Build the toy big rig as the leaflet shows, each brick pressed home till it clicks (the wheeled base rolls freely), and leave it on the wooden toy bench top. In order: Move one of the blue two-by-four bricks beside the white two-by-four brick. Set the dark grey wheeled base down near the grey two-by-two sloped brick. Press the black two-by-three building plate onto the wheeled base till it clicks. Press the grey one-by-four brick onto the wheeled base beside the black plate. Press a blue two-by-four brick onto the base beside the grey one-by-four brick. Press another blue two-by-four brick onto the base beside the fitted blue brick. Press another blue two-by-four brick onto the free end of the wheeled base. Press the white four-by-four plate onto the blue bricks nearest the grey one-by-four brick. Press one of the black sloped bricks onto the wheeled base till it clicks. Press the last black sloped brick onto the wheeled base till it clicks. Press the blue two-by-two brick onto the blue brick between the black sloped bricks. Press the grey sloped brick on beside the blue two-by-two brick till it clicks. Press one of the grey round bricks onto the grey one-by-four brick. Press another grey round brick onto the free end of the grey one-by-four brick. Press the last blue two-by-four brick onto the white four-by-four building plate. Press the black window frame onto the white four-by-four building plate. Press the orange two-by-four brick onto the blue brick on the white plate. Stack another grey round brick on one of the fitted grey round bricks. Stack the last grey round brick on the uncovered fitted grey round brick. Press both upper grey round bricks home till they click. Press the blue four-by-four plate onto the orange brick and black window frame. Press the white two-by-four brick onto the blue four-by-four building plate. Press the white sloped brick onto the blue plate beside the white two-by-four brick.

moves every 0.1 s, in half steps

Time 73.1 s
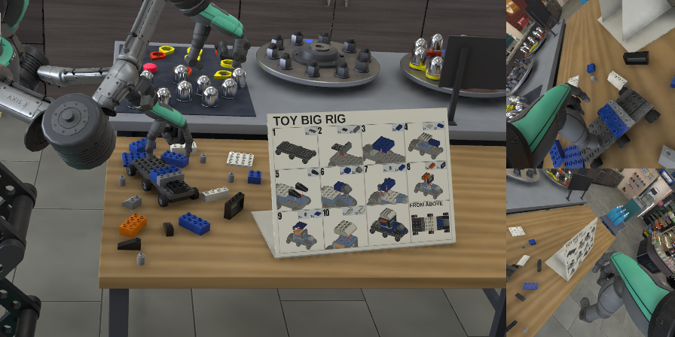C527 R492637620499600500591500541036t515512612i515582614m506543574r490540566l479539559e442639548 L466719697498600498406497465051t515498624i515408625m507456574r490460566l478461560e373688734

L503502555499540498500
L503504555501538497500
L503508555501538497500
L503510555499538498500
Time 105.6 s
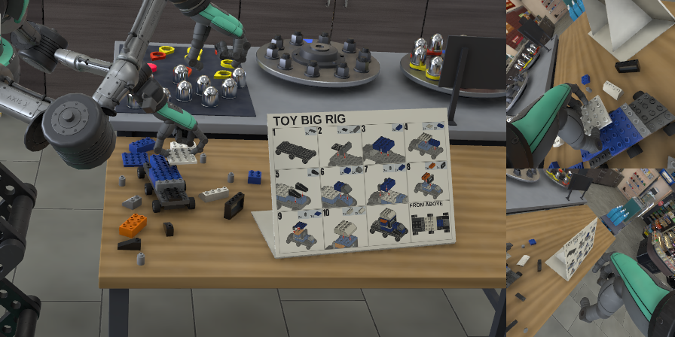C527 R492637619499600500591501541036t515512612i515582614m506543574r490540566l479539559e442639548 L471719691501600501403502474033t516486611i516421610m506455562r490457556l478458551e383679742

L452508446501488502500
L468506463501492502500
L483506482
hold
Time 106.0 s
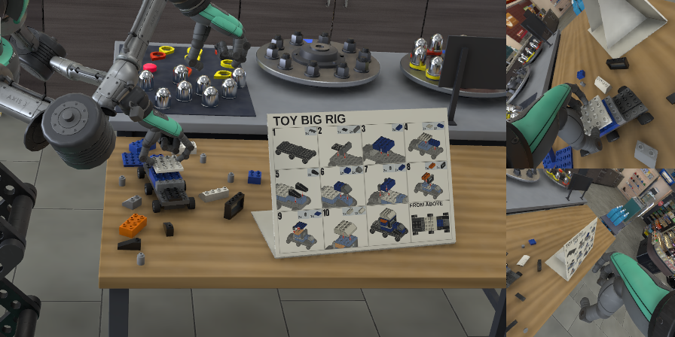C527 R492637619499600500591501541036t515512612i515582614m506543574r490540566l479539559e442639548 L465720684501600501405501469033t516486611i516421610m506455562r490457556l478458551e383682738

hold
hold
L500506500497502499500
L499514498496502498500
L500516500497502499500
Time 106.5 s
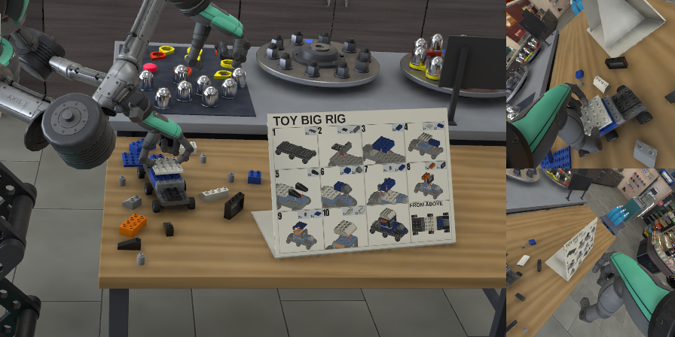C527 R492637619499600500591501541036t515512612i515582614m506543574r490540566l479539559e442639548 L465722684501600500405501470033t516486611i516421610m506455562r490457556l478458551e382682739

L500512500
hold
hold
L500500500
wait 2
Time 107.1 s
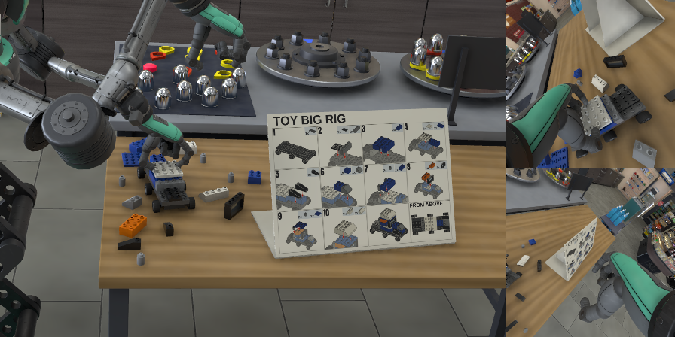C527 R492637619499600500591501541036t515512612i515582614m506543574r490540566l479539559e442639548 L465723684501600499405501470033t516486611i516421610m506455562r490457556l478458551e381682739

L500502500499500498500
hold
L498504501
L498504501
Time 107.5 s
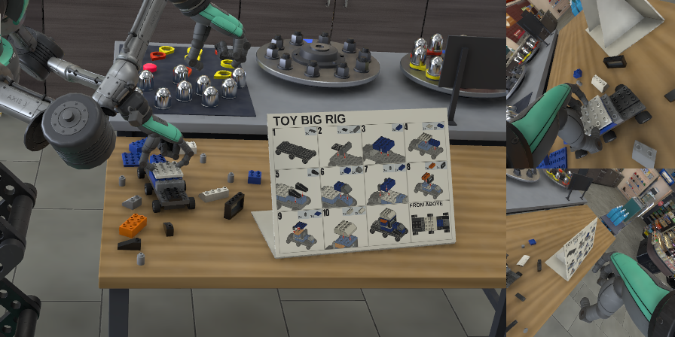C527 R492637620499600500591501541036t515512612i515582614m506543574r490540566l479539559e442639548 L465724684502600499405501470033t516486611i516421610m506455562r490457556l478458551e381682739

L500504500
L500504500
hold
hold
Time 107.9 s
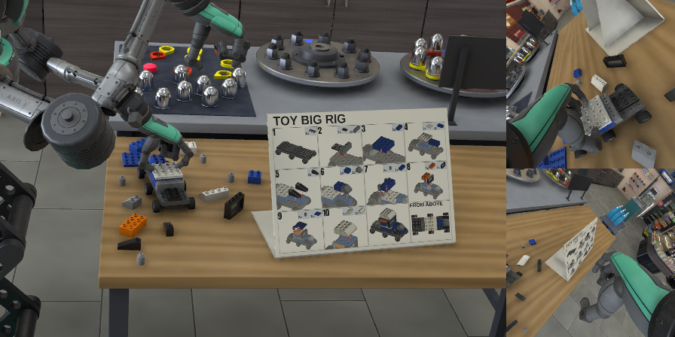C527 R492637619499600500591500541036t515512612i515582614m506543574r490540566l479539559e442639548 L465724684502600499405501470034t516486610i516421609m506455562r490457556l478458551e380682739

L500504500
L500508500
L500514500
L500518500499500503500
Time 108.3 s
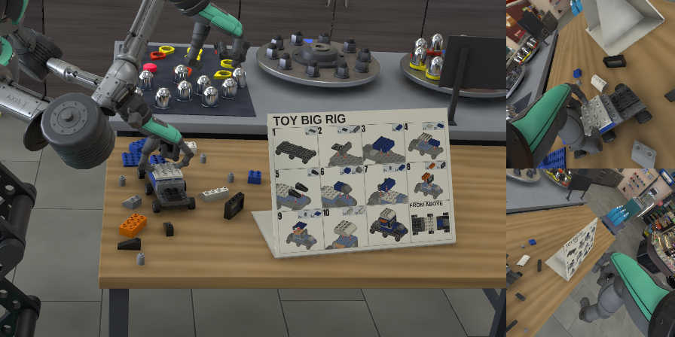C527 R491637619500600500591500541036t515512612i515582614m506543574r490540566l479539559e442639548 L465725684502600499405502470034t516487610i516422609m506455562r490457556l478458551e380683738

L498524501
L498528501501500504500
L497532502
L497536502499500506500
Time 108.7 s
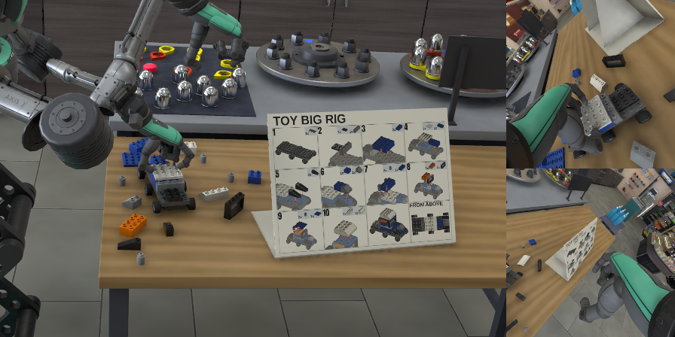C527 R491636619500600500591500541036t515512612i515582614m506543574r490540566l479539559e442639548 L466725684502600498405501470035t516487609i516421607m506455562r490457556l478458551e381683738

L498542504
L498546504500500507500
L496548505501500509500
L497548507500500514500
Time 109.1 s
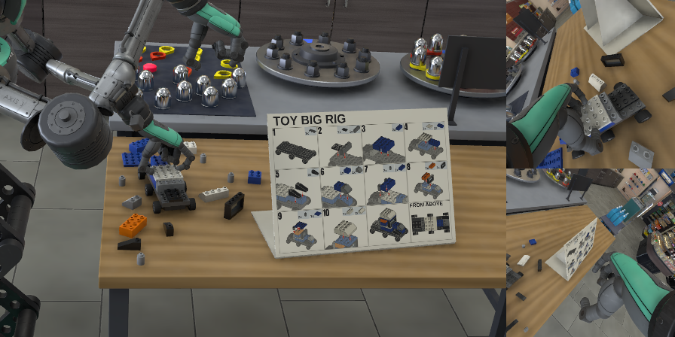C527 R491636619500600500591500541036t515512612i515582614m506543574r490540566l479539559e442639547 L466726683500600497405499470035t516488608i516422605m506455562r490457556l478458551e381683738

L497544507498500518500t499492501i500505503m500500501
L494542506501500512500t499494501i500503504m500501502r500501502l501501502
L492542506504500502500m500501504r500501503l501501503
L493542504504500499500
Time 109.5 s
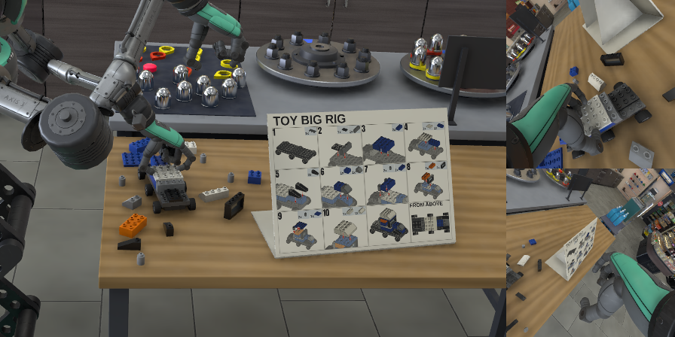C527 R491636619500600500591500541036t515512612i515582614m506543574r490540566l479539559e442639547 L466727684499600497405498470035t516488609i516422604m506456565r490458558l479459553e381683737

hold
Lm500500502r500501502l500500501
hold
hold
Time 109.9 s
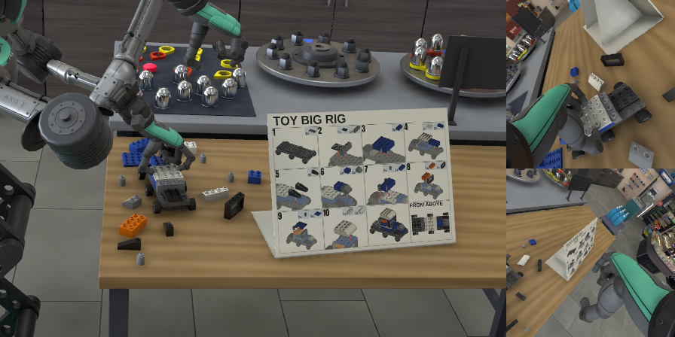C527 R491636619500600500591500541036t515512612i515582614m506543574r490540566l479539559e442639548 L466727683500600497405499470035t516488608i516422605m506456568r490459560l478459554e381683737

L494536506
L494528506
L494522506
L496514505
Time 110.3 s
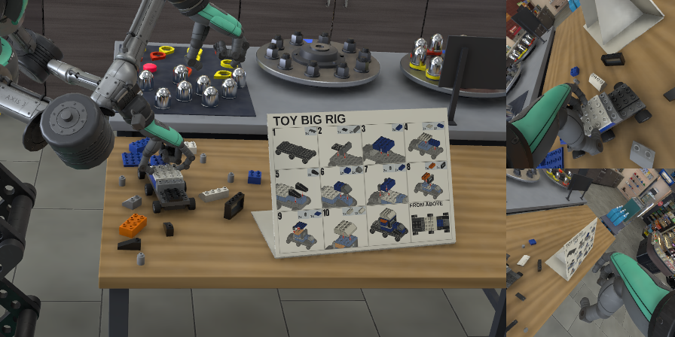C527 R491637619500600500591500541036t515512612i515582614m506543574r490540566l479539559e442639548 L466726684499600497405498470034t516488609i516422606m506456568r490459561l478459554e381683738

L498510504
L497506502t500496500i500502502
L497504502t500498499i500501500
L498502501t500501500i500499500e505494504
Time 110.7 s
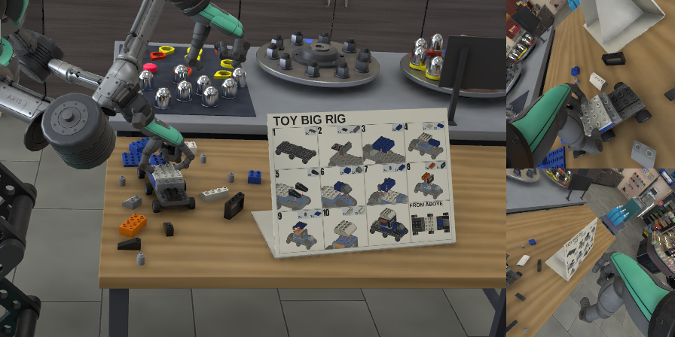C527 R492637619499600500591500541036t515512612i515582614m506543574r490540566l479539559e442639548 L465726684498600498405497470034t516488610i516423607m506456568r490459561l478459554e381683738

L498498501t500502502i500499502
L498492501t499503504i499498504
Lt500502503
Lt500501501i499498503
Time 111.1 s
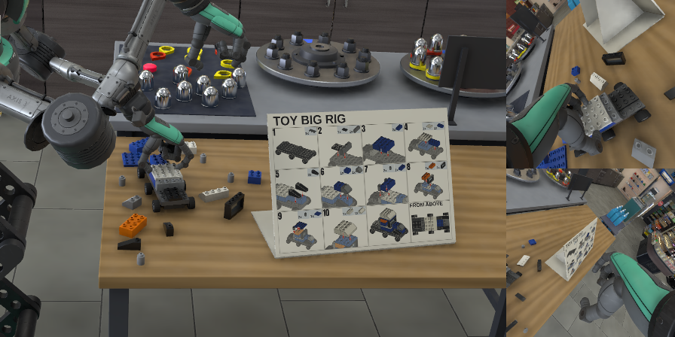C527 R492637620499600500591500541036t515512612i515582614m506543574r490540566l479539559e442639548 L465725684497600498405497470037t515491613i516422610m506456568r490459561l478459554e382682738

Li500497502
L502500499
hold
Li499496501
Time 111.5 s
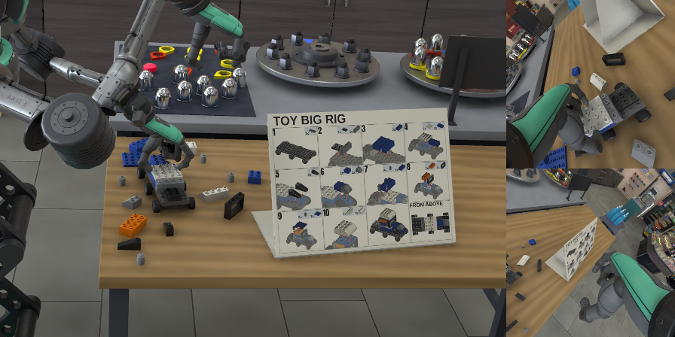C527 R492637619499600500591500541036t515512612i515582614m506543574r490540566l479539559e442639548 L465725684497600498405497470037t516491613i516421611m506456568r490459561l478459554e382682738

hold
L499496498
L499482496500502500500
L497470478500508500500t500493494i501504496m500501507r500501506l501502505
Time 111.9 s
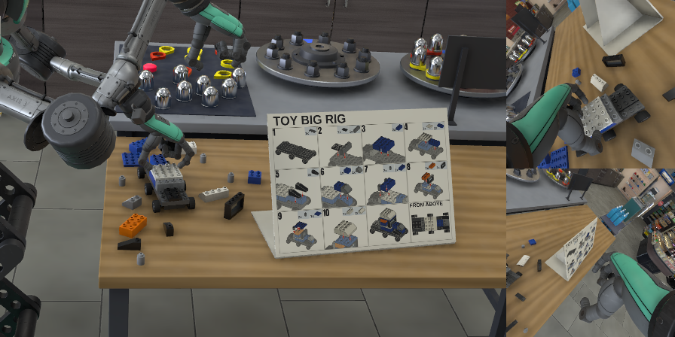C527 R492637620499600500591501541036t515512612i515582614m506543574r490540566l479539559e442639548 L465722684498600498404497471039t516490613i515418612m506456568r490459561l478459554e382682738

L490472442500520500500t501488494i502511496
L483482410499530498500t501487495i502512497
L482490394501536497500t501489498i501510499
L482496390501538497500t501490499i501511500e533516459
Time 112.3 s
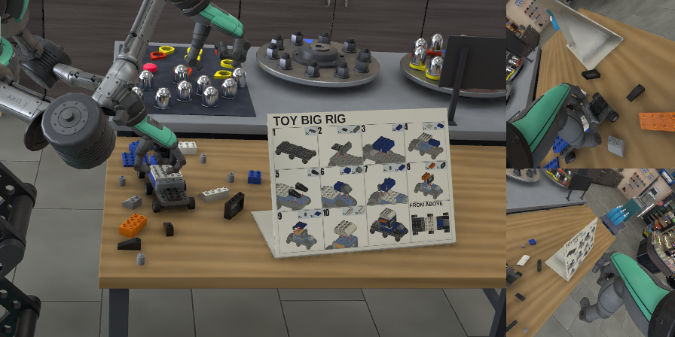C527 R492637619499600500591501541036t515512612i515582614m506543574r490540566l479539559e442639548 L462719665498600499400498493017t517476607i517431608m506457575r490460566l479461559e387685733

L480502388501538497500i501505500e535516455
L480506388499538498500i501505500e533516452
L480510388499538498500t500496500i500503500e529516447
L480514391501538497500t499505500i500504499m500500499r500500499e528512445
